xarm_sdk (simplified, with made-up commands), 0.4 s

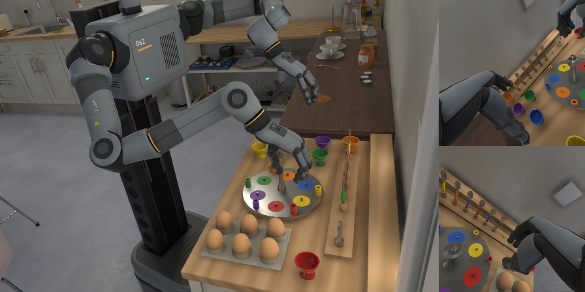R 643 -148 156, 2 -1 -100, 98 20 2, 33, tips 17 22 123, 26 72 124, 6 71 125, -15 72 121. L 521 137 211, 0 0 -100, -100 0 0, 96, tips 17 13 122, 29 -106 123, 6 -107 125, -18 -107 121. Base. Camera 971 -782 655, -56 66 -50, 81 57 -14
right.set_servo_cartesian([643.1, -148.3, 155.8, 179.0, 1.0, 101.5])
right.set_gripper_position(290)
right.move_thumb(17.0, 22.2, 123.3)
right.move_index(25.8, 71.6, 124.4)
right.move_middle(5.6, 71.4, 124.6)
right.move_ring(-14.8, 72.2, 121.3)
left.set_servo_cartesian([520.8, 137.3, 211.4, -180.0, 0.0, -90.0])
left.set_gripper_position(850)
left.move_thumb(16.9, 12.6, 122.0)
left.move_index(29.1, -106.0, 123.5)
left.move_middle(5.6, -106.9, 124.6)
left.move_ring(-18.0, -107.0, 121.0)
base.move(0.0, 0.0, 0.0)

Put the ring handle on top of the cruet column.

right.set_servo_cartesian([724.2, -184.0, 136.7, 179.4, 0.9, 103.5])
right.set_gripper_position(296)
right.move_thumb(17.0, 21.5, 123.4)
right.move_index(25.7, 72.2, 124.5)
right.move_middle(5.6, 71.2, 124.7)
right.move_ring(-15.0, 72.1, 121.3)
left.set_servo_cartesian([520.9, 137.7, 211.2, -180.0, 0.0, -90.0])
